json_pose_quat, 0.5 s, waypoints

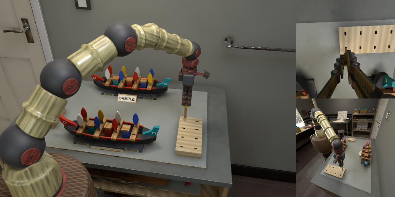R 639 -463 164, -1 0 -100, -100 2 1, 6. Base. Camera -439 -461 966, 79 14 -59, 16 -99 -1
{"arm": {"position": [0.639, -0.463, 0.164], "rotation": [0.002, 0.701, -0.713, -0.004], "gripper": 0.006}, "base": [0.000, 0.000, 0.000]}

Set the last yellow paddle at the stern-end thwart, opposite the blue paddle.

{"arm": {"position": [0.637, -0.462, 0.208], "rotation": [0.002, 0.701, -0.713, -0.006], "gripper": 0.000}}
